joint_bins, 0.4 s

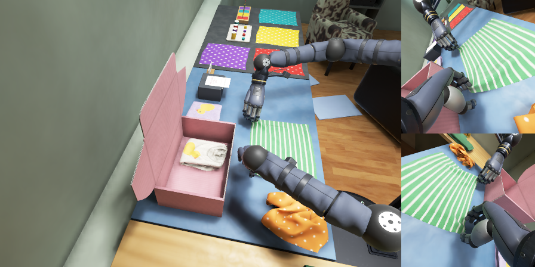R joints 69 35 -72 64 106 -70 -67, 613 -176 841, 0 0 -100, 8 100 0, 32, tips 15 23 124, 21 70 125, 4 71 125, -12 71 122, -27 73 109. L joints 71 29 -77 64 106 -65 -61, 614 107 840, 0 0 -100, -6 100 0, 33, tips 15 -23 124, 21 -71 125, 4 -70 125, -12 -71 121, -28 -73 109. Torso joints 656. Base. Camera 688 649 1588, 14 -66 -73, -98 -19 -1

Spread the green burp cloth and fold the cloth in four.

128 126 128 126 127 128 128 70 128 129 128 128 125 128 128 126 128 128 127 128 128 127 128 129 122 128 125 126 129 131 70 128 126 128 128 131 128 128 129 128 128 129 128 128 129 128 128 128 128 128
